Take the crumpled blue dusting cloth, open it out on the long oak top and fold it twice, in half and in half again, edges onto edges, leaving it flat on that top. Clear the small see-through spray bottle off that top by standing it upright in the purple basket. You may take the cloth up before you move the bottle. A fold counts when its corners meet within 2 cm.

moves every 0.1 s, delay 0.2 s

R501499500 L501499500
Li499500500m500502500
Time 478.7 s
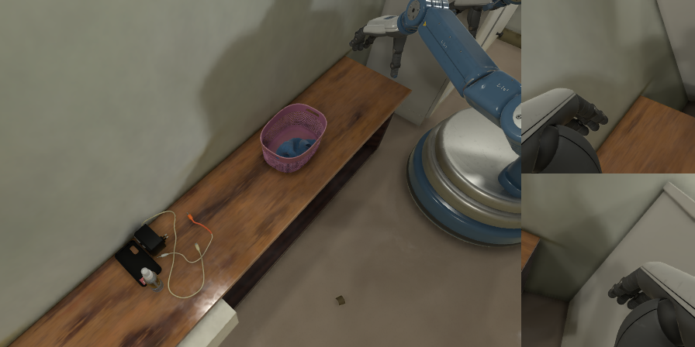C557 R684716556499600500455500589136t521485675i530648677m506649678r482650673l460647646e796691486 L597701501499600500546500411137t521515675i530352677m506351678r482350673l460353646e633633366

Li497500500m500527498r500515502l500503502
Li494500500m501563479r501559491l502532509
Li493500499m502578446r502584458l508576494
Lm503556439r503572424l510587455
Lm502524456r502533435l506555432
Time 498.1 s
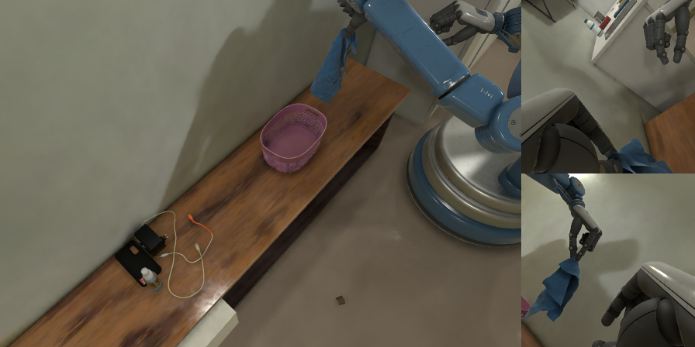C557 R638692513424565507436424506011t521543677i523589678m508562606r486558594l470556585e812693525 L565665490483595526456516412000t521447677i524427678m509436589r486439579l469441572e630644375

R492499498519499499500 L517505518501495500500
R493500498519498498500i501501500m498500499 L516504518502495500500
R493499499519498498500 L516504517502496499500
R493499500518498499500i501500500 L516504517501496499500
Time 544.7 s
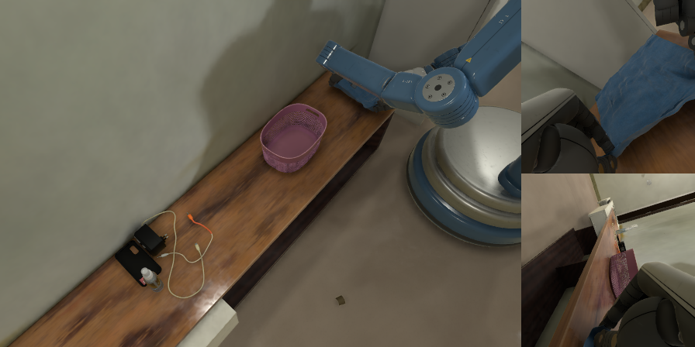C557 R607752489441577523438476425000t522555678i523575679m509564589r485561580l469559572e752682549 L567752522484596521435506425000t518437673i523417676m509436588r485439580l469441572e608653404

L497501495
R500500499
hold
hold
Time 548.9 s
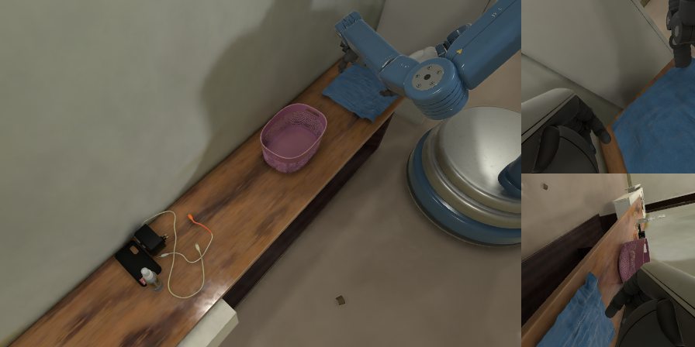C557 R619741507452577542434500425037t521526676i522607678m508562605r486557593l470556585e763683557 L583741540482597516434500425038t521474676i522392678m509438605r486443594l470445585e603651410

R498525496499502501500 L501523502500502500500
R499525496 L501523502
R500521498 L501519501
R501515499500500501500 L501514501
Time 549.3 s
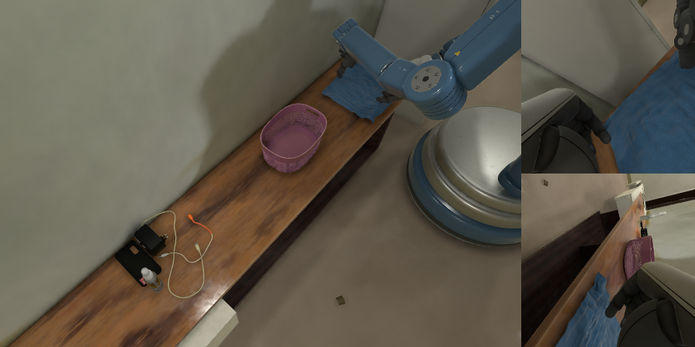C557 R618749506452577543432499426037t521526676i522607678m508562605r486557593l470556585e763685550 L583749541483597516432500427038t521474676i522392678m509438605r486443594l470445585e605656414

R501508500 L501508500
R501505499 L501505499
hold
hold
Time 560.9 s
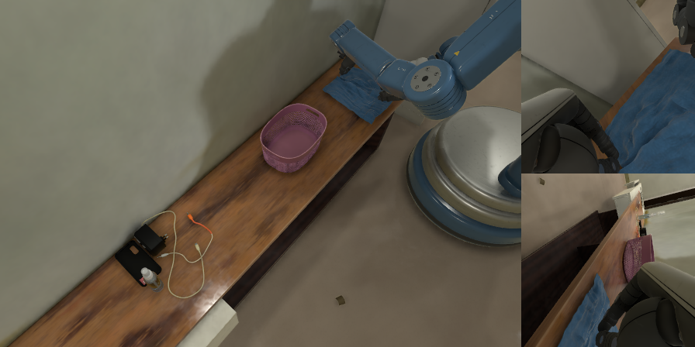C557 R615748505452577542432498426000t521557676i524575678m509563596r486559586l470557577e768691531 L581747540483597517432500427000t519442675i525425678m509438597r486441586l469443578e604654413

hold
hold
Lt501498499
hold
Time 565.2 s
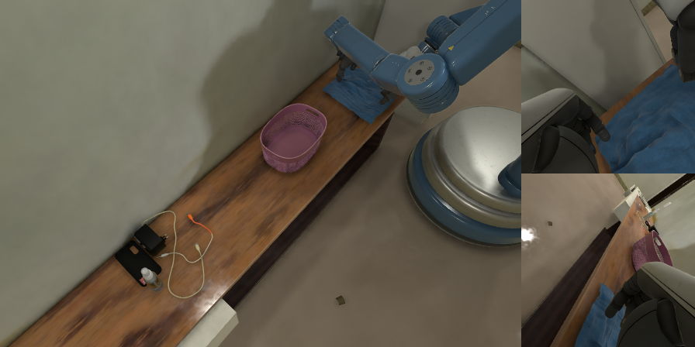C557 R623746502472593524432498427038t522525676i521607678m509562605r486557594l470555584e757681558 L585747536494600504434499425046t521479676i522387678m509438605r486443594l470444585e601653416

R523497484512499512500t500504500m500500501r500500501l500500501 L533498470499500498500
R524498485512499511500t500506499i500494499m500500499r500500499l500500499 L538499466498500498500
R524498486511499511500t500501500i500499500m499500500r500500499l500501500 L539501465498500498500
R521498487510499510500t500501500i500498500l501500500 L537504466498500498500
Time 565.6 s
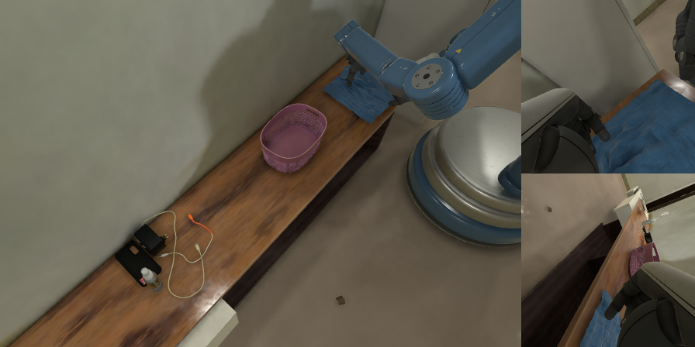C557 R631744497457582538433499426030t522530676i522602678m509562605r486557594l470555585e771687551 L597746525496600503434500425046t521479676i522387678m509438605r486443594l470444585e603648405

R518499489508499508500i500502501m500500501r500500501 L532509471498500498500
R512499492506499505500i500501500 L526513478498500498500
R507499496504499503500 L517515486499500498500
R503499498 L510515492499500498500
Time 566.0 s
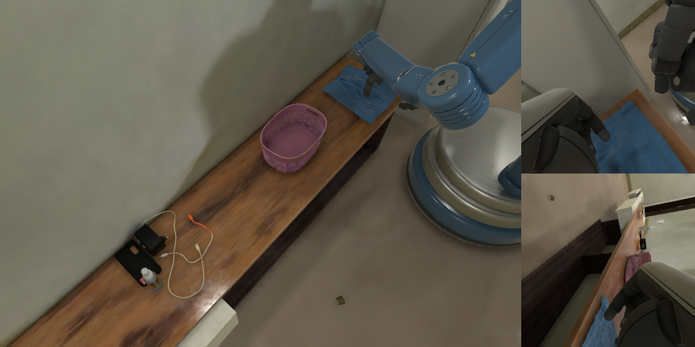C557 R637743493448572545434499425030t522531676i522602678m509561606r486557594l470555585e782691544 L611750513498600501434499425046t521479676i522387678m509438605r486443594l470444585e607644395

L504511496
L502507499
hold
L501500500
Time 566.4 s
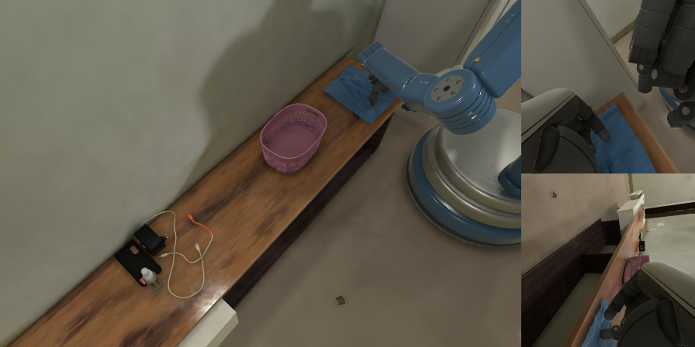C557 R638743493447571546434500425030t522531676i522602678m509562606r486557594l470555585e783691544 L613755511500600500434500425046t521479676i522387678m509438605r486443594l470444585e609646395

hold
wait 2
L501501500
L501502500
L501502500
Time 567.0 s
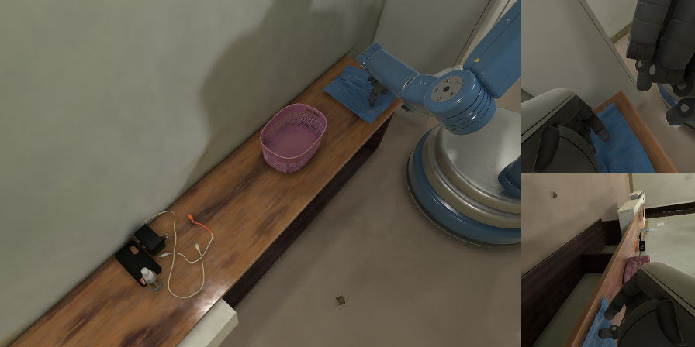C557 R638743493447571546434500425030t522531676i522602678m509562606r486557594l470555585e783691544 L613756511500600500434500425046t521479676i522387678m509438605r486443594l470444585e610647396

L500501500
L500502499
L501502499
hold
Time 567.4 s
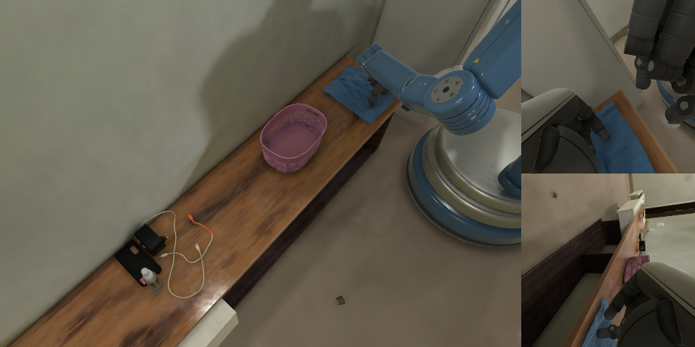C557 R638743493447571546434500425030t522531676i522602678m509562606r486557594l470555585e783691544 L613756511500600500434500425045t521479676i522387678m509438605r486443594l470444585e610647396

Lt500500501
Lt500500501i500500501
hold
Lt500498500i500501500
L500502499t500495500i500504500
Lt500491500i500508500
Lt500488500i500511500
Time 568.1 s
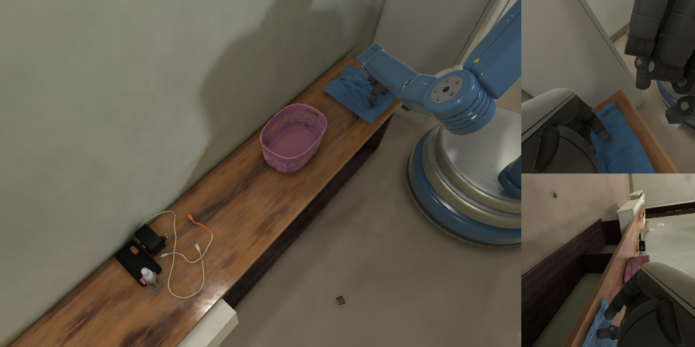C557 R638743493447571546434500425030t522531676i522602678m509562606r486557594l470555585e783691544 L613756511500600499434499425044t521479677i521388678m509438605r486443594l470444585e610647396

L501501499t500488500i500512500
Lt500488500i500512500
Lt500488500i500512500
Lt500489500i500507500
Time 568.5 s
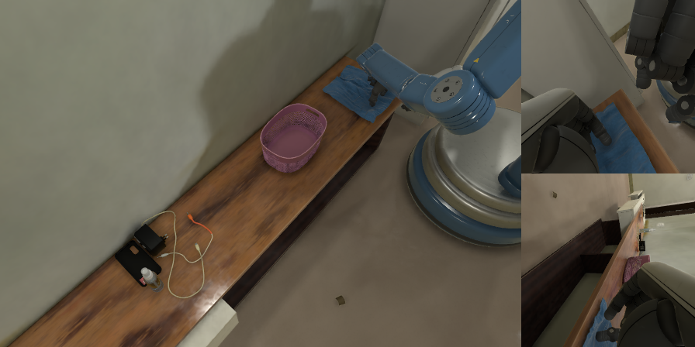C557 R638743493447571546434500425030t522531676i522602678m509562606r486557594l470555585e783691544 L613756511500600499434499425027t521467677i521400678m509438605r486443594l470444585e610647396

L501502499t500495499i500507499
Li500503499
Lt501493498i501509498m500500499r500500498l500500499
Lt502486497i502514497m500501495r500500496l500500496
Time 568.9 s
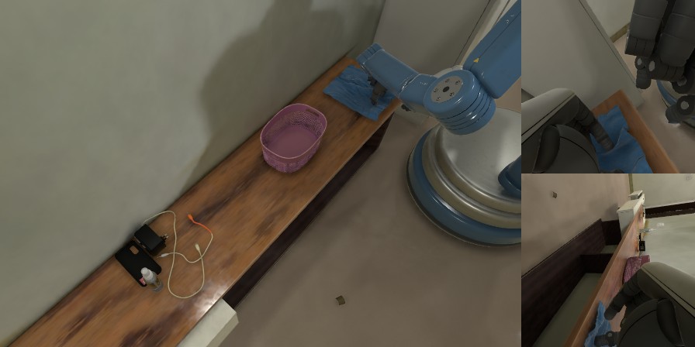C557 R638743493447571546434500425030t522531676i522602678m509562606r486557594l470555585e783691544 L613756511500600499434499425015t521460677i522409678m509438605r486443594l470444585e610647396

Lt502482495i503517495r500500496l501500496
Li502512496m500500495r500500496l501499496
Lt500495499i500505499m500500495r500500496l501499496
Lt499501501i499500501r500500496
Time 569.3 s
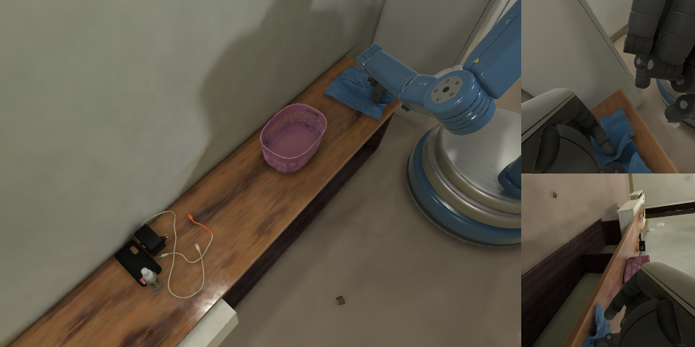C557 R638743493447571546434500425030t522531676i522602678m509562606r486557594l470555585e783691544 L613757511500600500434500425000t523445673i524423674m509439601r486443590l470444581e610648396

Lt499502501i499498501m500500496r500499496l500499497
Lt499502501i499497501m500500496r500499496l500499497
Lt499503502i499496502m500500496r500499496l500499497
L501499500t500504502i499496502m500499498r499498498
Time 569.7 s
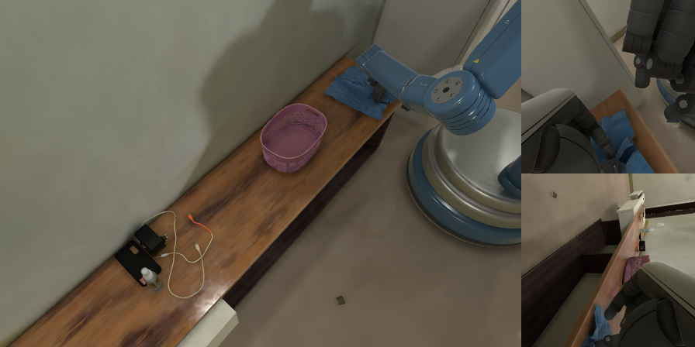C557 R638743493447571546434500425030t522531676i522602678m509562606r486557594l470555585e783691544 L613757511500600500434500425000t522446674i524423675m509438596r486443585l470443577e610648396

Li499496502m500499501r499498501l500500501
Lt500503501i500498501m500500504r499499503l500501503
Li500498501m500500505r500500504l501501504
Lm499500505r500501504l501501504
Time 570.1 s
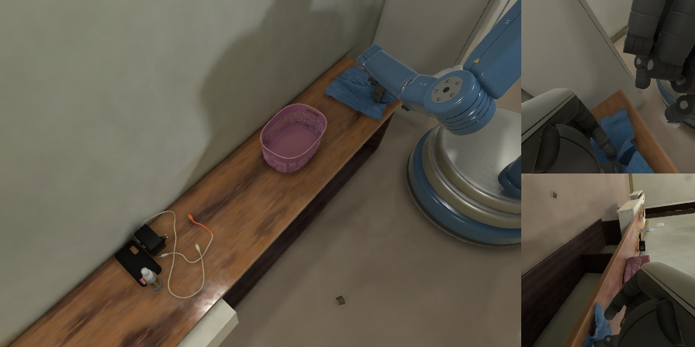C557 R638743493447571546434500425030t522531676i522602678m509562606r486557594l470555585e783691544 L613757511500600500434500425000t522449675i523420677m509438594r486441584l469442576e610647396

Li499498501m499500504r500501504l501501504
L501501499m500500504r500501503
Lr500500503l500501502
L502501499t500504501i500495501m500500502r500500502
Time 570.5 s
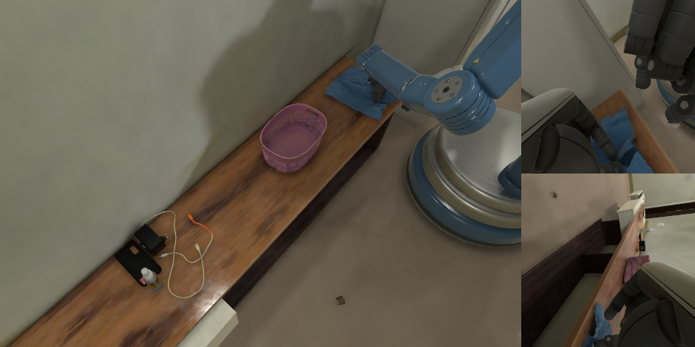C557 R638743493447571546434500425030t522531676i522602678m509562606r486557594l470555585e783691544 L613756511500600500434500425000t522449676i523421677m509438600r486442589l470444581e610647396

L504501499t500513501i499486501m500500502r500500502l500500502
L507501499t500524501i499480501m500500503r500500502l501500502
L509501499t500524501i498475501m500500503r500500503l501500502
L509502499t500523500i499475500
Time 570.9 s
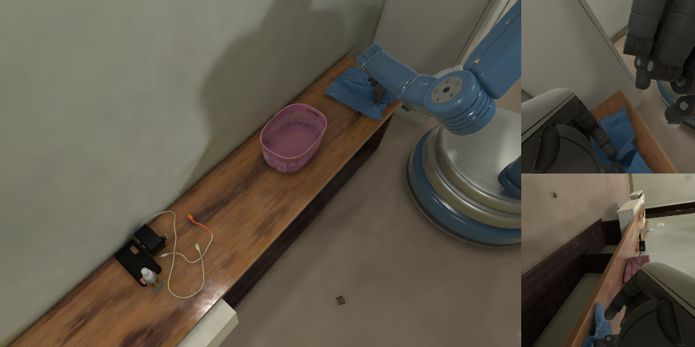C557 R638743493447571546434500425030t522531676i522602678m509562606r486557594l470555585e783691544 L614756511500600500434500425007t521455676i523414678m509438603r486442592l469444583e610647396

L509501499t500516500i499479500l500500501
L508501499t500512499i499485499
L508501499i500491499
L508501499t501504500i500494500
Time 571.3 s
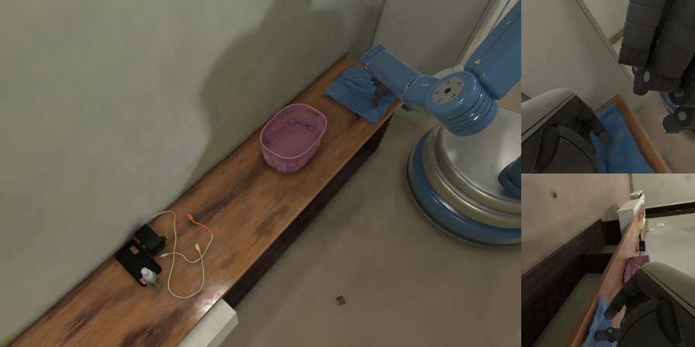C557 R638743493447571546434500425030t522531676i522602678m509562606r486557594l470555585e783691544 L617757511500600500434500425047t521480676i521387678m509438605r486442594l470444585e611648395

L509500499t502494501i501503501r500500499
L509500499t502485500i501512500m500500496r500500496l501500497
L509500499t502479498i502518499m500501495l501499496
L509501499t501480497i501517498r500500496
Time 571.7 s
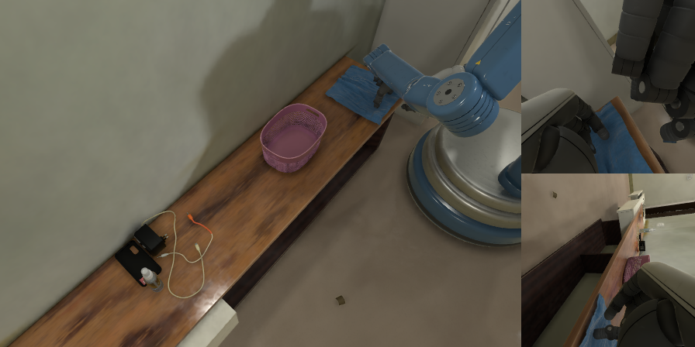C557 R638743493447571546434500425030t522531676i522602678m509562606r486557594l470555585e783691544 L620756511500600500434500425045t521478676i522387678m509438605r486442593l470444584e612648395

L509500499t501487499m500500495r500500496l501499496
L508500499t500496500i500504500m500500495r500500496
L508499499t500501501i500500501r500499496l501499497
L508499500i499498501m500500496r500499496l500499497
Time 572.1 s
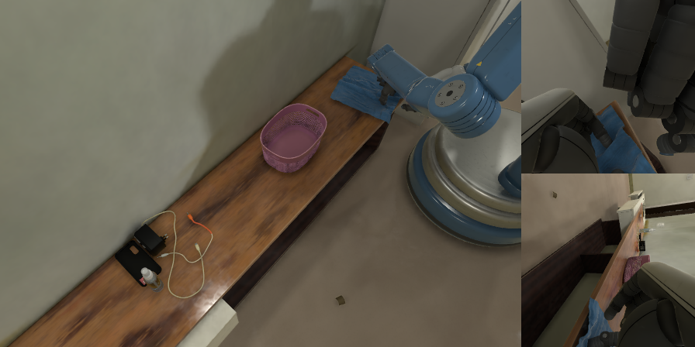C557 R638743493447571546434500425030t522531676i522602678m509562606r486557594l470555585e783691544 L623757511500600500434500425017t522459674i523403676m509438599r486442588l470443579e613648394

L509500500t500502501m500499496r500499496l500499497
L508500500i499497501m500499498r499499498l500500499
L508500499t500501501m500499502r499499501l500501501
L508500499i500498501m500500505r500500503l500501503
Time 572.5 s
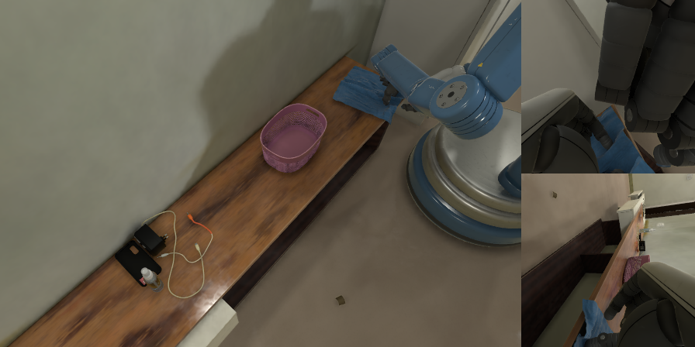C557 R638743493447571546434500425030t522531676i522602678m509562606r486557594l470555585e783691544 L626757511500600500434500425021t521462675i522402677m509438593r486442583l470442575e613649394

L509500499t500501501m500500505r500501504l501501504
L508501500m500501505r500501504l501501504
Lm500500504r500501504
Lm500500503l500501502
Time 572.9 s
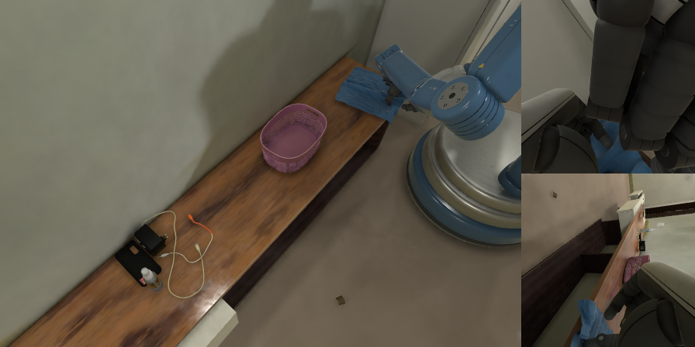C557 R638743493447571546434500425030t522531676i522602678m509562606r486557594l470555585e783691544 L628756511500600500434500425024t520464676i522401678m509438599r486442588l470444580e614649393

Lm500500502r500500502l500500502
Lm500500502r500500502
hold
L501501499m500500502l501500501
R503499500 L501498500
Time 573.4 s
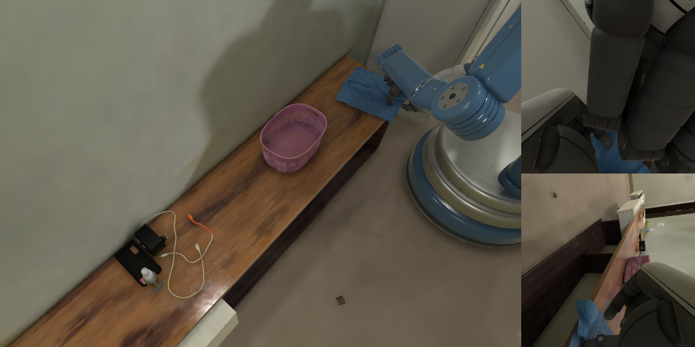C557 R638743493447571546434500425030t522531676i522602678m509562606r486557594l470555585e783691544 L629756511500600499434499425024t519465677i522401678m509438603r486443592l469444583e614649393

R505499500 L500495500
R510500500500501500500 L496490503
R514500501498502501500 L492486505501500500500t501503500m499500502r500500502l500500502
R518500505496504501500 L488485509t500507500i499497500
R520500510493506501500 L484487511t500510500i499493500
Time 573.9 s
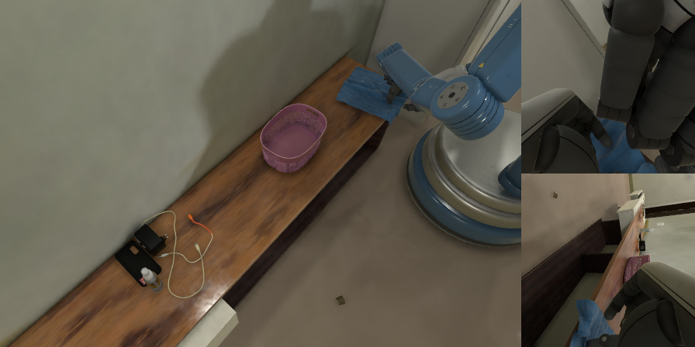C557 R642743493447572546433498426030t522531676i522602678m509562606r486557594l470555585e786691543 L627753512500600500434500425025t521465677i522400678m509439604r486443593l470444584e613648393

R521502515490509501500 L479490516t500511500i499490500
R521503518487511502500 L475494518i500493500
R520503520486512502500 L474496519
R520502521486512502500 L474496519i500499500
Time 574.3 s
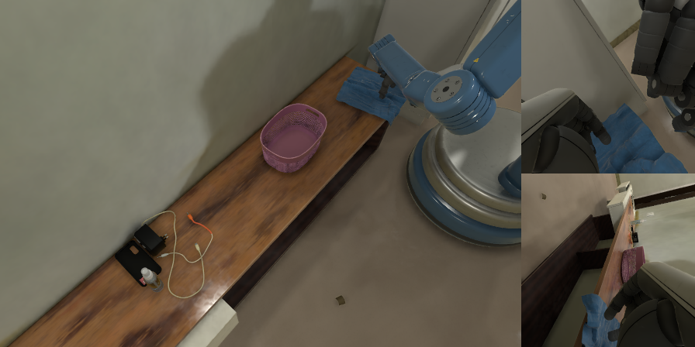C557 R650744499452578540424486436030t522531676i522602678m509562606r486557594l470555585e799692541 L618750518500600500434500425041t521476677i521390678m508439605r486443594l470444585e609648398

R520503522486512502500 L475496519
R520503522486512502500 L475497519t500496500i500501500
R520505522486512503500 L476498518t500493500i500505500
R518505522486512505500 L478499517
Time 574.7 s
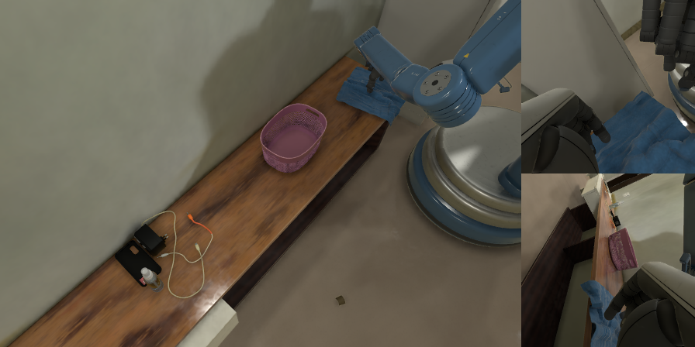C557 R658746507456584531416473454030t522531676i522602678m509562606r486557594l470555585e812691539 L607749526500600500434500425040t521475677i521391678m508439605r486443594l470444585e605650405

R515507522486511507500 L481501515t500495500i500505500
R512508522486510508500 L483502513t500496500i500505500
R511510523487509509500 L485503512i500505500
R510510523487509510500 L485503512t500499500i500502500
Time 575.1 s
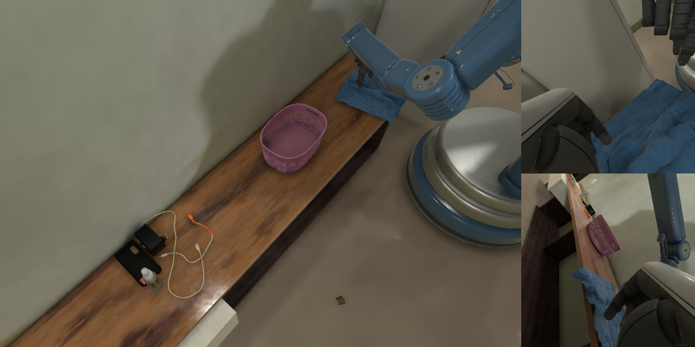C557 R663749516452586520413458473030t522531676i522602678m509562606r486557594l470555585e824690533 L599750532501600500434500425030t521469677i522396678m508439605r486443594l470444585e603653412

R509510521488509509500 L487503511t500493499i500506499m500499498r500500498l501500498
R509509518490508508500 L490502509t500499500i499502500m500499500r499500500l501500500
R507506513493506506500 L493502506t500495499i500506499m500500499r500500499l500500499
R505504508496504504500 L495501504t500503500i499500500m500500502r500500501l500500501
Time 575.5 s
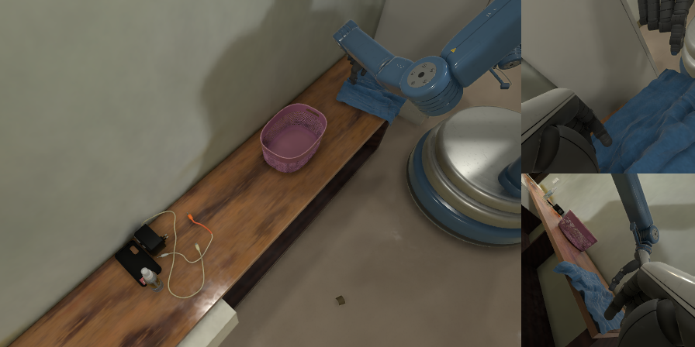C557 R667753524444582511417445491030t522531676i522602678m509562606r486557594l470555585e830689526 L594751536501600500434501425025t521465676i522400678m508438604r486443593l470444584e603655418

R501501504 L497500502
hold
hold
R501499500500500500500
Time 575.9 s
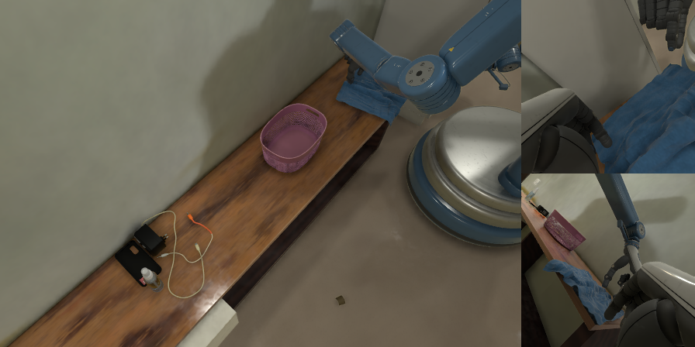C557 R667753525442581510418443494030t522531676i522602678m509562606r486557594l470555585e831688523 L593752537500600500434500425027t521467676i521400678m509439605r486443594l470444585e602656420

hold
hold
L506499498t500504500i500496500
L512499495t500507500i500493500
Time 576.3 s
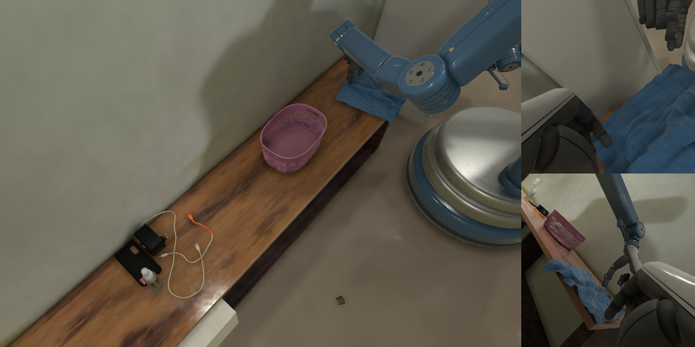C557 R667753525442581510418443494030t522531676i522602678m509562606r486557594l470555585e831688523 L593752537500600500434500425027t521467676i521400678m509439605r486443594l470444585e602656419

L519501491
L522503489
L524505488
L520506490
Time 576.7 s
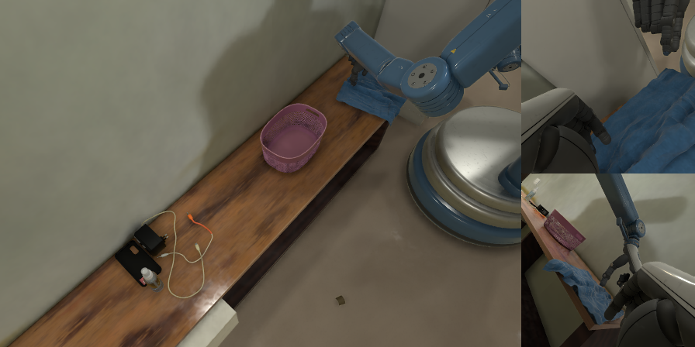C557 R667753525442581510418443494030t522531676i522602678m509562606r486557594l470555585e831688523 L599753534500600500434500425037t521474676i521393678m509438606r486443594l470444585e604656416

L513506494
L507505497
hold
hold
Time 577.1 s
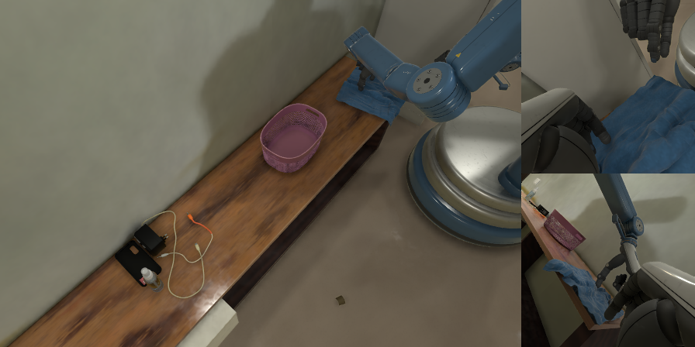C557 R667753525442581510418443494030t522531676i522602678m509562606r486557594l470555585e831688523 L605755531500600500434500425038t521474676i521393678m509438606r486443594l470444585e606656413

L500499500
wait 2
L501499500
L501500500
L501501500
L500501500
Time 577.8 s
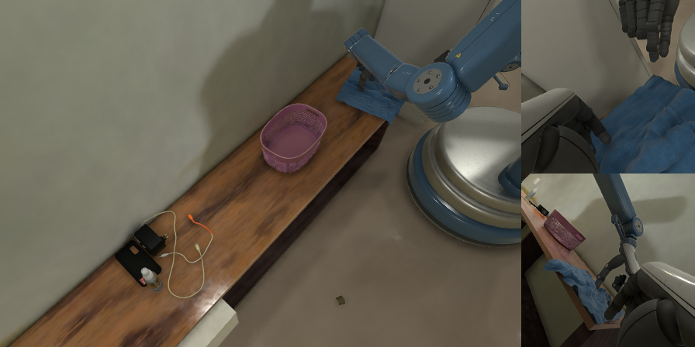C557 R667753525442581510418443494030t522531676i522602678m509562606r486557594l470555585e831688523 L605756531500600500434500425038t521474676i521393678m509438606r486443594l470444585e606656413

L500501500
L501501499
L503501500t500505500i500497500
L505501502t500509500i500493500
L507501503t501514500i500488500
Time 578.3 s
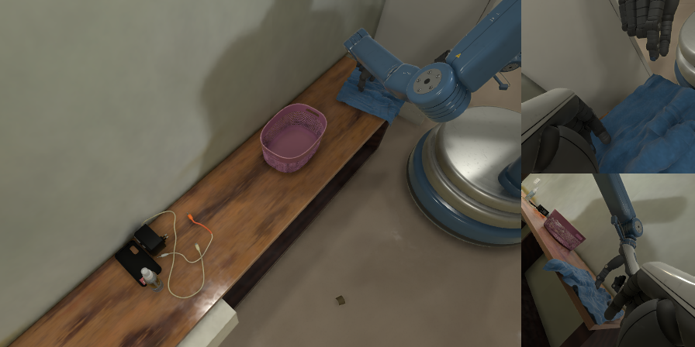C557 R667753525442581510418443494030t522531676i522602678m509562606r486557594l470555585e831688523 L605756531500600500434500425038t521474676i521393678m509438606r486443594l470444585e607657413

L508501503t501514500i500488500
L509501503t501511500i500491500
L509501504
L509500503t501503501i500501500
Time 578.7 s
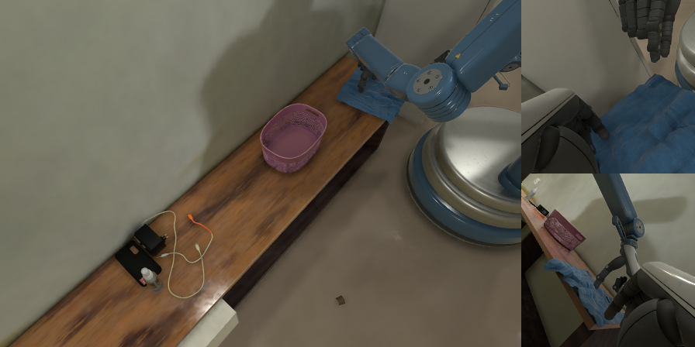C557 R667753525442581510418443494030t522531676i522602678m509562606r486557594l470555585e831688523 L608757533500600500434500425059t521489676i521379678m508438606r486443594l470444585e607658414

L509501503t501497501
L509501503t501488500i501508500m500500498r500500498l500500498
L509501504t501479500i501513500m500501495r500500496l501500496
L507501503t501477499i501516499r500500496
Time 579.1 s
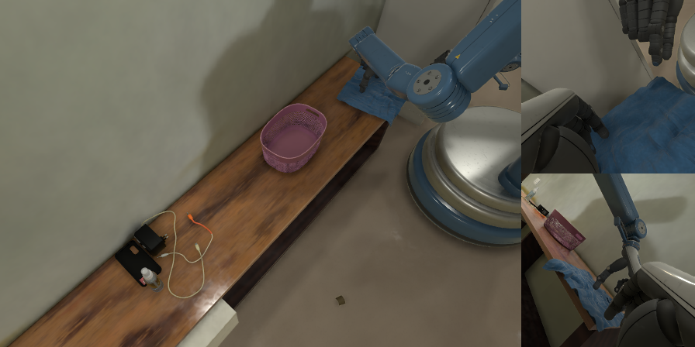C557 R667753525442581510418443494030t522531676i522602678m509562606r486557594l470555585e831688523 L610756535500600500434500425061t521492677i521381678m508438606r486443594l470444585e608659415

Lt501483499i501513499m501500495r500500496l501499496
Lt501489499i500507499m501500495r500500496l501499496
Lr500500496
Lt500497500i499500500m500500496r500499496l500499497
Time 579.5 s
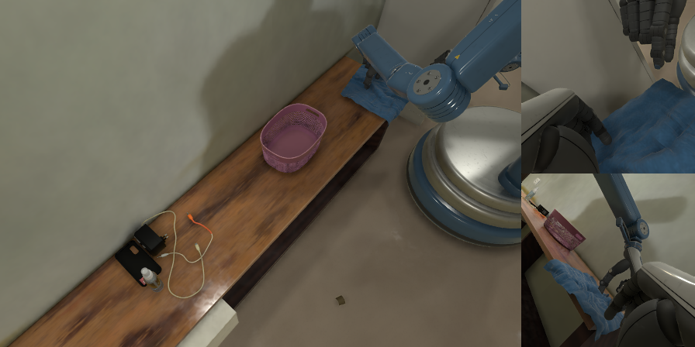C557 R667753525442581510418443494030t522531676i522602678m509562606r486557594l470555585e831688523 L612756536499600500434499425031t522470676i523398677m509439600r486443589l470444580e608659415

Lt500499501i499500501m500500496r500499497l500499497
R500499500t500497500i500502500 Lt500500501i500499501m500499498r499498498l500499499
R496502501499500501500i500503500 Li500499501m500499502r499499501l500501501
R491505502498499502500 Lt500499500i500500501m500499504r499500503l500501503
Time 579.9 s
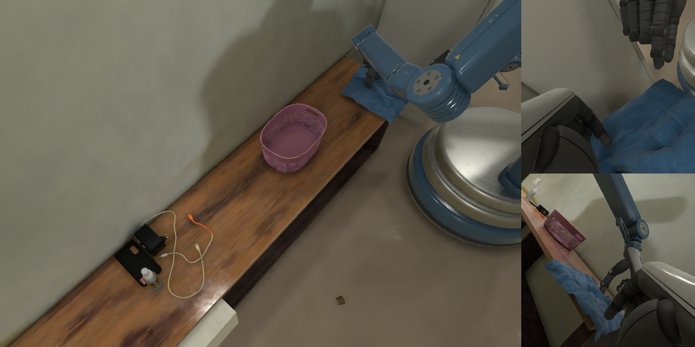C557 R667753525442581510418443494030t522531676i522602678m509562606r486557594l470555585e831688523 L612756536500600500434500425028t522468676i522399678m509438594r486442584l470442576e608659415

R486509504497498503500t500496501i500504500 Lm500500505r500501504l501501504
R483512506497498503500t500498501i500502500 Li500501500m500500504r500501504l501501504
R479512506497498502500t500495500i499504500 Lm500500504r500500504
R476510504497498502500i499503500 Lt500498500l501501502
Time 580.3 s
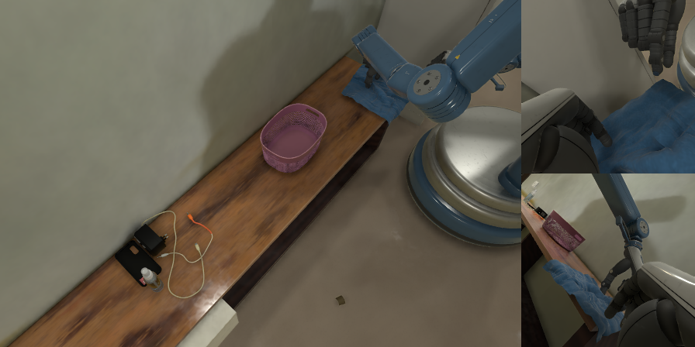C557 R662757527440579507420440495037t521526677i522607678m509562606r486557594l470555585e825690527 L612756536500600500434500425028t522468676i522399678m509438599r486442588l470443580e608659415

R474505502 Lm499500502r500500502
R476501500 Lm499500502l500500501
R481496498 Lt500499500r500500501l500500501
R487493498t500502500i500499500 Lr500500501
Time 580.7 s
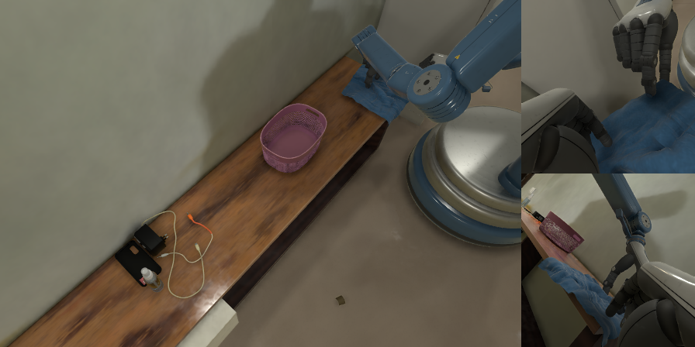C557 R653760528438578503421438495041t521523676i521609678m509562606r486557594l470555585e815692531 L612756536500600500434500425028t522468676i522399678m509438602r486443591l470444582e608659415

R494490499
R499487500t500503500i500498500 Lm500500501r500500501
R502486500i501497500
R503487500t500508499i501492499m500500497r500500497l500501498
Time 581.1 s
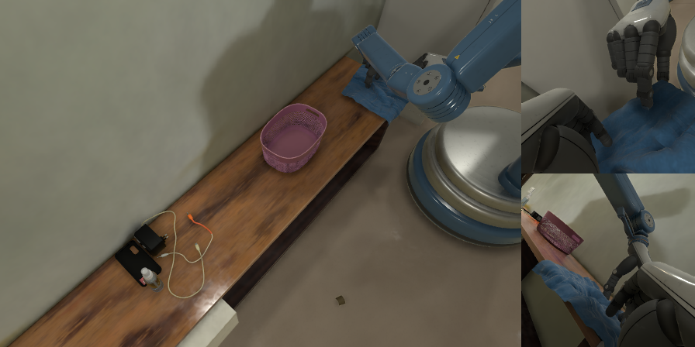C557 R648757527438579503421439495039t521525676i521609678m509562606r486557594l470555585e813692531 L612756536500600500434500425028t522468676i522399678m509438603r486443592l469444583e608659415

R503490500t500503500i500497500m499500500r500500499l500501500 Ll501500501
R503493500t500504500i500496500r500500501
R503496500t500500501i499500500m500500501r500500501l500500501
R503497500t500507499i500493499m500500498r500500499l500500499
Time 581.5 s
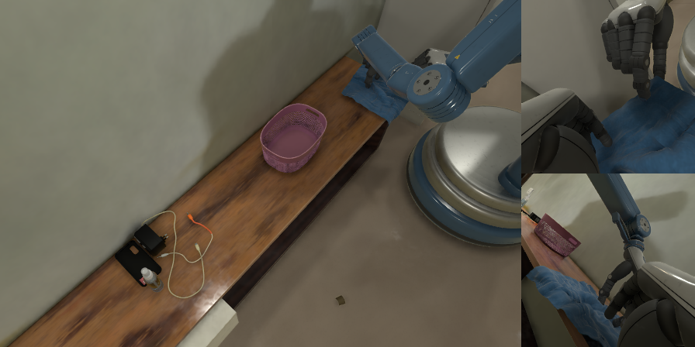C557 R649753527438579503421438495032t521529676i522604678m508561605r486557593l470556584e815692532 L612756536500600500434500425028t522468676i522399678m509438604r486443592l470445584e608659415

Rt500500501i500499500m500501500r499500500l500499500
Rt500501500r500500501
Rt501508499i501493499m500500499r500500499l501500499
Rt500501500i499499500m500500501r500500501l501500500
